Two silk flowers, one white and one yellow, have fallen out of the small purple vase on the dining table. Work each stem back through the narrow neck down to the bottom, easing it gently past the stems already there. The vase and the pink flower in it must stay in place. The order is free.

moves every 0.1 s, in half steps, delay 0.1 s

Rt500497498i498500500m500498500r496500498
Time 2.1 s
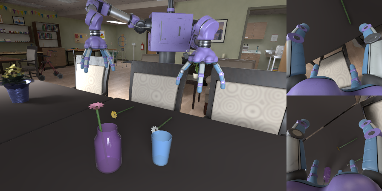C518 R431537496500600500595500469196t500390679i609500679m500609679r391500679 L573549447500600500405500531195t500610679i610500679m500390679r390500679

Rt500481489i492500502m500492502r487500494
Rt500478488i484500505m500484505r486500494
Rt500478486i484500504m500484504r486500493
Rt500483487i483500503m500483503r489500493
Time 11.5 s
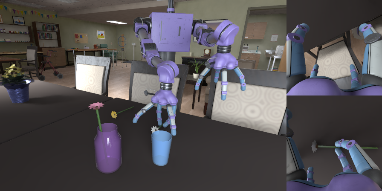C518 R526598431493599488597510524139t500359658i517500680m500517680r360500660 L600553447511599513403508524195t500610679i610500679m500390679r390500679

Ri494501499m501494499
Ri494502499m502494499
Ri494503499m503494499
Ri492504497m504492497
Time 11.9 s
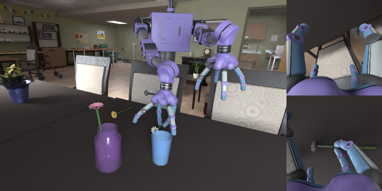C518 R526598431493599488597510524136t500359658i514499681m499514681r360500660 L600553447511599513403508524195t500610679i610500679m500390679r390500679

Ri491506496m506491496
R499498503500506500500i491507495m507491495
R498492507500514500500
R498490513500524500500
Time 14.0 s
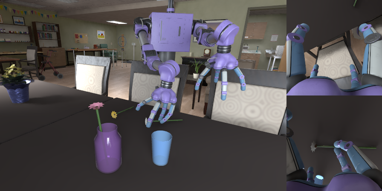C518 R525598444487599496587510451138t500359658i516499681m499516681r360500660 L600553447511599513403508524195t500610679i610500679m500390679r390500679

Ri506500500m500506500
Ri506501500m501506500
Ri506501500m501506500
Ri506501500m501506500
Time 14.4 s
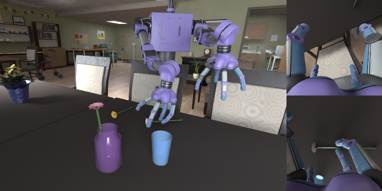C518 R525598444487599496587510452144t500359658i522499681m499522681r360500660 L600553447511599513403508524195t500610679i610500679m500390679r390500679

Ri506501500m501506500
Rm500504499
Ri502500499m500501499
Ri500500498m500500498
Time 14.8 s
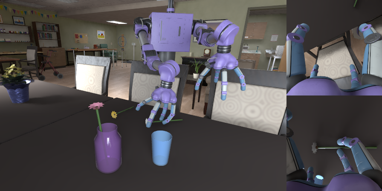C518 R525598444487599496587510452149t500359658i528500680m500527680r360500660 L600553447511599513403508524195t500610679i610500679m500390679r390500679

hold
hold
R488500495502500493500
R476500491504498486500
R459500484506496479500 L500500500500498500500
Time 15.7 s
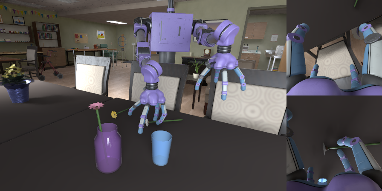C518 R513599440512599504589491455149t500359658i527500679m500527679r360500660 L600553447511599513403508523195t500610679i610500679m500390679r390500679

R468500487504498480500
R483500493
hold
hold
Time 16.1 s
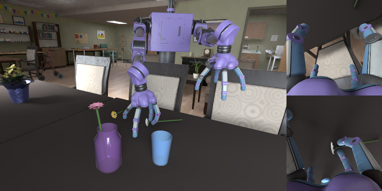C518 R509599438521598506588483456149t500359658i527500679m500527679r360500660 L600553447511599513403508523195t500610679i610500679m500390679r390500679

R500500500500500500500
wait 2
Ri494500500m500494500
hold
Ri494500500m500494500
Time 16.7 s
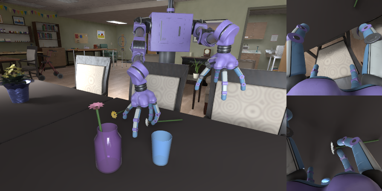C518 R509598438521598506588483455147t500359658i525500679m500525679r360500660 L600553447511599513403508523195t500610679i610500679m500390679r390500679

Ri494500500m500494500
Ri494500500m500494500
Ri494500500m500494500
Ri494500499m500494499
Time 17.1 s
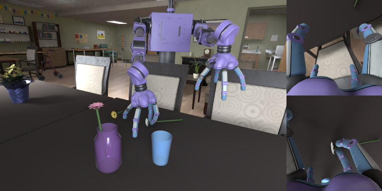C518 R509598438521598506588483455140t500359658i518500679m500518679r360500660 L600553447511599513403508523195t500610679i610500679m500390679r390500679

Ri494500499m500494499
Ri494500499m501494499
Ri494501499m502494499
Ri494502499m503494499
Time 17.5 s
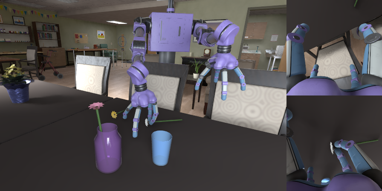C518 R509598438521598506588483456137t500359658i515499680m499515680r360500660 L600553447511599513403508523195t500610679i610500679m500390679r390500679

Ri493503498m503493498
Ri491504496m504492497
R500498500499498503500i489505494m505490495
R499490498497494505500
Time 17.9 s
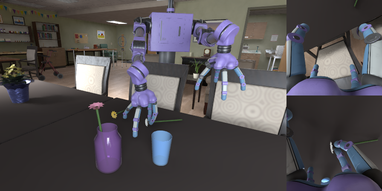C518 R509598438521598505588483456135t500359658i514499681m499514681r360500660 L600553447511599513403508523195t500610679i610500679m500390679r390500679

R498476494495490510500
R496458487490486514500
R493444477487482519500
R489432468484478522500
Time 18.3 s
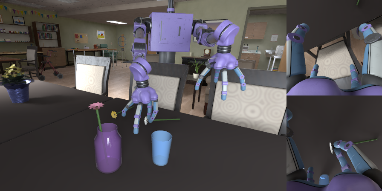C518 R508592436513599501592488464132t500359658i510500679m500511679r360500660 L600553447511599513403508523195t500610679i610500679m500390679r390500679

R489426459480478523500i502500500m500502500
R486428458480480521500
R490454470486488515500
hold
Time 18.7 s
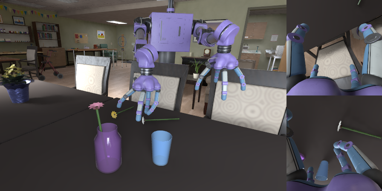C518 R505577427498599489598499479134t500359658i512499679m500512679r360500660 L600553447511599513403508523195t500610679i610500679m500390679r390500679

hold
hold
R500500500i506501501m500506501
hold
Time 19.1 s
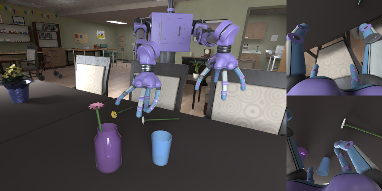C518 R505576427497599488598501479135t500359658i513500679m500514679r360500660 L600553447511599513403508523195t500610679i610500679m500390679r390500679

Ri506500501m500506501
Ri506500500m500506500
Ri506500500m500506500
Ri506500500m500506500
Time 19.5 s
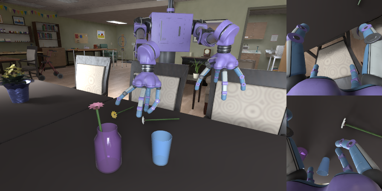C518 R505576427497599488598501479143t500359658i521500679m500521680r360500660 L600553447511599513403508523195t500610679i610500679m500390679r390500679

Ri506500500m500506500
Rm500505500
Rm500503499
Ri502500500
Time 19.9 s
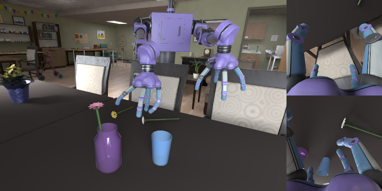C518 R504576427497599488598501479148t500359658i526500679m500526680r360500660 L600553447511599513403508523195t500610679i610500679m500390679r390500679

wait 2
R499510509503504497500
R499522521506508492500
R500536532509514489500
R500542538512518486500
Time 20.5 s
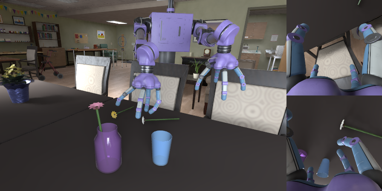C518 R504579430500600491597498475149t500359658i527500679m500527679r360500660 L600553447511599513403508523195t500610679i610500679m500390679r390500679

R498548545515520482500
R496550546515520482500
R499548542514518485500
R500540534510516486500
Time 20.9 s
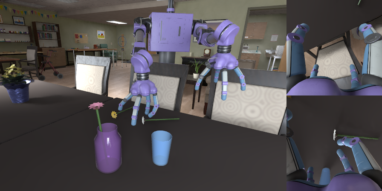C518 R504588438509600499592491463149t500359658i527500679m500527679r360500660 L600553447511599513403508523195t500610679i610500679m500390679r390500679

R497534524509512489500
R496532514507510489500
R499526504504508492500
R497520503503506495500
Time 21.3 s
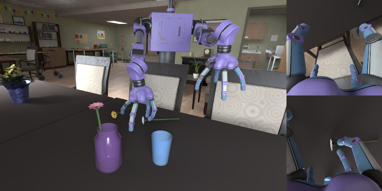C518 R505597443519598504587485452149t500359658i527500679m500527679r360500660 L600553447511599513403508523195t500610679i610500679m500390679r390500679

R498510501
hold
R500500500
hold
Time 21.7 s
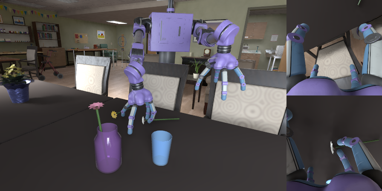C518 R504598444521598504586484451149t500359658i527500679m500527679r360500660 L600553447511599513403508523195t500610679i610500679m500390679r390500679

hold
Ri494500500m500494500
hold
Ri494500500m500494500
Ri494500500m500494500
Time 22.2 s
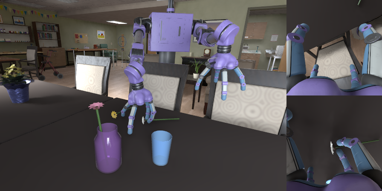C518 R504599444520598504586484451145t500359658i523500680m500523679r360500660 L600553447511599513403508523195t500610679i610500679m500390679r390500679

Ri494500500m500494500
Ri494500500m500494500
Ri494500499m500494499
Ri494500499m501494499
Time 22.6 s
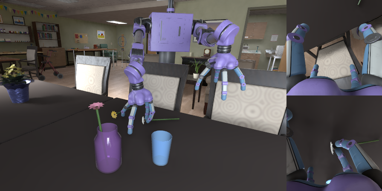C518 R504599444520598504586484451139t500359658i518500680m500517679r360500660 L600553447511599513403508523195t500610679i610500679m500390679r390500679

Ri494500499m501494499
Ri494501499m502494499
Ri492503498m503493499
Ri490504496m504492497
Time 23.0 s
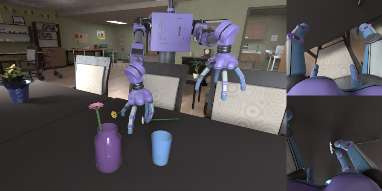C518 R504598444521598504586484451136t500359658i515499681m499514680r360500660 L600553447511599513403508523195t500610679i610500679m500390679r390500679

Ri489505494m505490495
R500498500499498503500i493506495m506493495
R499490498496496506500
R500474494492492509500
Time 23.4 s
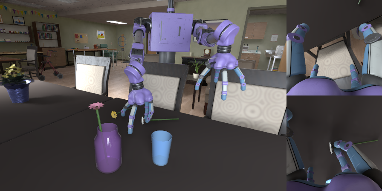C518 R504598444519598504586485452135t500359658i514499680m499513680r360500660 L600553447511599513403508523195t500610679i610500679m500390679r390500679

R498458488488486514500
R495444478483482518500
R495434470480480521500
R491426461478478524500
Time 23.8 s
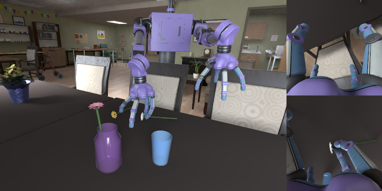C518 R504590441511599497591489460135t500359658i514499680m499513680r360500660 L600553447511599513403508523195t500610679i610500679m500390679r390500679

R490422455478478524500
R489422453478480522500
R486422452478482522500
R486424452478482524500
